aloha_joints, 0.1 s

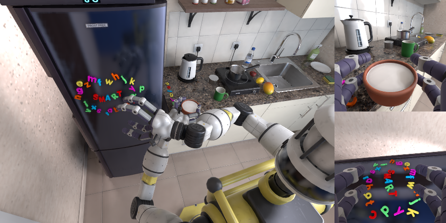R joints 82 -10 -72 106 12 -67 70, 579 443 358, 63 77 -7, 11 0 99, 129, tips 29 -77 235, 29 78 235, -29 78 235, -29 -78 235. L joints 27 15 -27 115 -129 47 -104, 773 -35 77, 58 -81 -10, -81 -58 1, 100, tips 29 63 234, 29 -62 234, -29 -75 234, -29 75 234. Torso joints 578. Camera 35 468 1023, 59 -26 -76, -33 -94 6
[0.464, 0.266, -0.469, 2.005, -2.254, 0.813, -1.822, 0.50, 0.029, 0.063, 0.234, 0.029, -0.062, 0.234, -0.029, -0.075, 0.234, -0.029, 0.075, 0.234, 1.436, -0.172, -1.250, 1.851, 0.211, -1.168, 1.219, 0.64, 0.029, -0.077, 0.235, 0.029, 0.078, 0.235, -0.029, 0.078, 0.235, -0.029, -0.078, 0.235, 0.578]

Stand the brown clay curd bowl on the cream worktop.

[0.512, 0.183, -0.492, 1.893, -2.314, 0.786, -1.839, 0.50, 0.029, 0.063, 0.234, 0.029, -0.063, 0.234, -0.029, -0.013, 0.222, -0.029, 0.013, 0.222, 1.435, -0.170, -1.251, 1.852, 0.212, -1.164, 1.219, 0.64, 0.029, -0.078, 0.235, 0.029, 0.078, 0.235, -0.029, 0.079, 0.235, -0.029, -0.078, 0.235, 0.579]
